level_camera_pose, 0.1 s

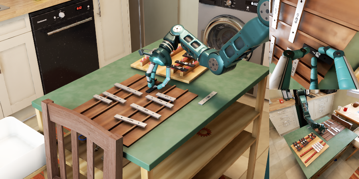R 49 774 1438, -28 93 -25, 70 37 61, 30, tips 0 -23 153, 20 12 152, -20 11 153. Base. Camera 802, -2 48 87, 100 5 0
R512693609472593475570537561030t500500500i500500500m500500500 B500500500

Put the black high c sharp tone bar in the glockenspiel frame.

R512694609472593475570537561023t500506500i496497500m505497500
